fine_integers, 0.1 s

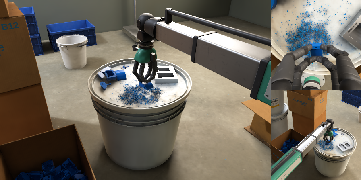R 875 118 481, 0 0 -100, 24 -97 0, 20, tips 18 -16 146, 18 19 146, -18 5 142, -18 -5 142. Camera 86 497 966, 78 -33 -53, -39 -92 -1
87499,11811,48050,-31172,-3749,2,1952,1842,-1629,14643,1842,1923,14637,-1842,518,14221,-1842,-515,14222

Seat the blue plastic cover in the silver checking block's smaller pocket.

88570,10434,48050,-31005,-4899,-64,489,1842,703,13550,1842,-1524,12951,-1842,-1406,13093,-1842,1409,13095
